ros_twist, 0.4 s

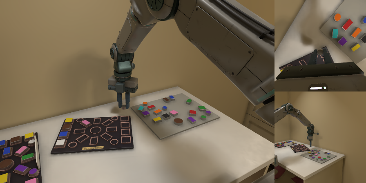R 681 55 58, -1 1 -100, -68 -73 0, 21. Base. Camera 31 319 469, 80 -40 -45, -45 -89 -1

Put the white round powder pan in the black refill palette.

twist: {linear: {x: 0.052, y: 0.212, z: -0.002}, angular: {x: 0.01, y: 0.00, z: 0.43}}
gripper: {position: 0.015}
cmd_vel: {linear: {x: 0.000, y: 0.000}, angular: {z: 0.000}}
